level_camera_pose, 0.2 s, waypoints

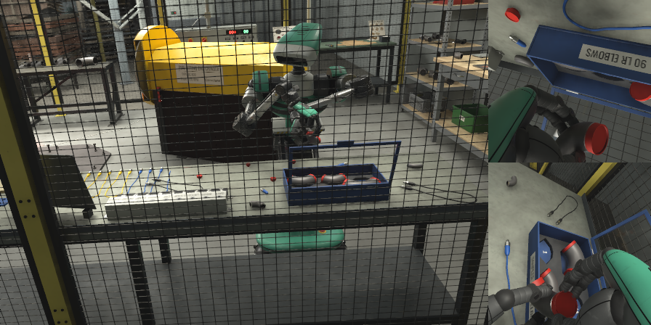R 252 586 1653, 3 100 -3, 89 -4 -45, 25, tips 17 27 124, 24 66 126, 6 67 126, -10 43 56, -22 42 51. L 260 623 1664, 52 -10 -85, 58 -69 44, 25, tips 15 -29 123, 24 -69 126, 6 -69 126, -10 -43 56, -22 -42 51. Base. Camera 809, -2 40 92, 100 6 0
R563646663503600497589496455025t500500500i500500500m500500500r500500500l500500500 L565656666552490415558431544025t500500500i500500500m500500500r500500500l500500500 B500500500

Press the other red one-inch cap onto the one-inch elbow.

R563645663504600497589495455012t500499500i500501500m500501500l501500499 L566657666552491415558430543010t505465485i498518495m500517493l501500500
